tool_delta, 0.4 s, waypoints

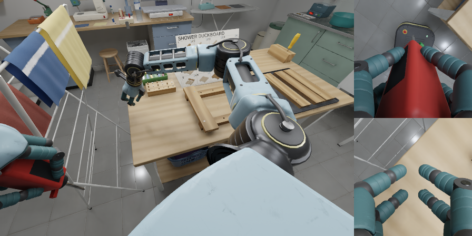R -214 432 456, -34 92 21, 48 -2 88, 14, tips 19 -15 131, 19 15 131, -19 15 131, -19 -15 131. L -250 252 63, 0 100 0, 55 0 84, 17, tips 20 16 129, 19 -17 129, -19 -17 130, -19 18 130. Base. Head -46 52. Camera 553, 0 78 62, 100 0 0

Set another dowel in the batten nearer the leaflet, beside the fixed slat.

R535663542481508544501t500500500i500500500m500500500r500499500 L500501499500500500485t498470482i499545466m499545464r499455466 B500500500
